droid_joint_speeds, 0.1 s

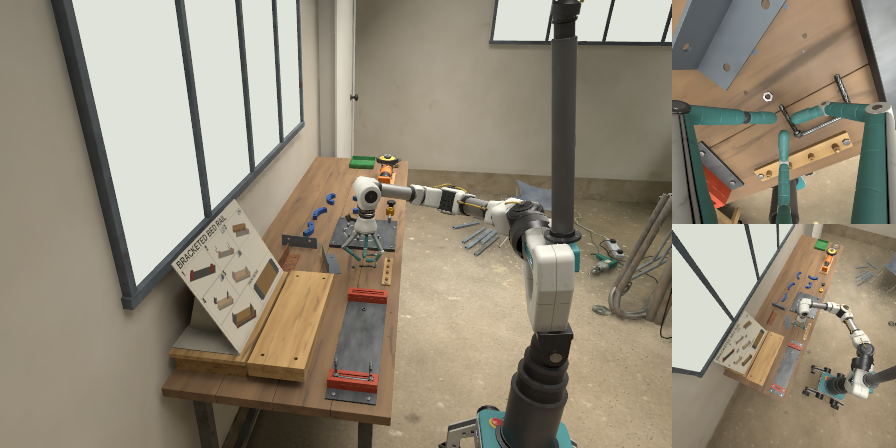R joints 77 59 -55 89 -103 102 -6, 599 -341 12, 3 2 -100, -86 -51 -4, 21, tips 0 -17 168, 15 9 167, -15 8 167. Torso joints 212. Base. Camera 432 1161 907, 16 -89 -43, -98 -18 0

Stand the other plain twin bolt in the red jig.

[-0.12, 0.00, -0.03, -0.03, -0.05, -0.15, -0.03, 0.88, 0.000, 0.000, 0.000, 0.000, 0.000, 0.000, 0.000, 0.000, 0.000, 0.000, 0.000, 0.000, 0.00]
